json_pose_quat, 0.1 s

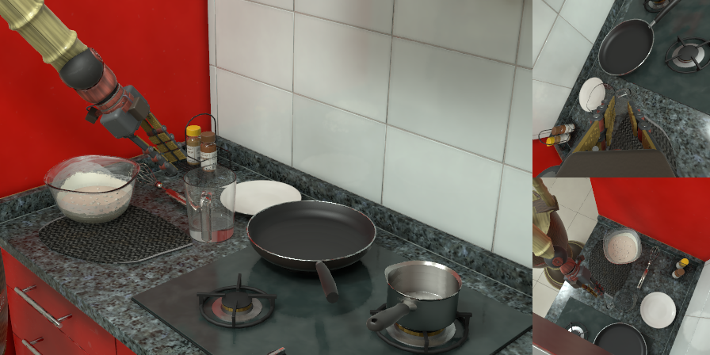R 491 279 225, 54 29 -79, -20 -87 -45, 26. Camera 771 -1302 898, -5 91 -41, 100 5 0
{"arm": {"position": [0.491, 0.279, 0.225], "rotation": [0.197, -0.933, 0.159, -0.255], "gripper": 0.026}}

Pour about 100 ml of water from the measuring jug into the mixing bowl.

{"arm": {"position": [0.491, 0.292, 0.185], "rotation": [0.107, -0.941, 0.078, -0.311]}}
